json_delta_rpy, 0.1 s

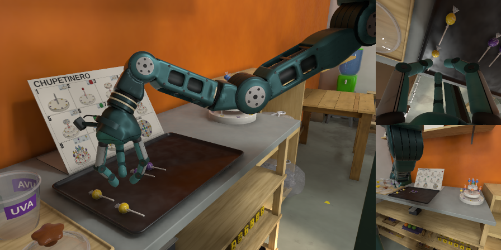R 227 600 914, 0 -1 -100, 24 -97 1, 29, tips 0 -23 152, 19 11 152, -20 11 153. Base. Camera -341 796 1237, 79 -51 -33, -55 -84 -1

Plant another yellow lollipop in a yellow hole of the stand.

{"arm": {"position": {"x": 0.4, "y": 0.8, "z": -5.7}}}
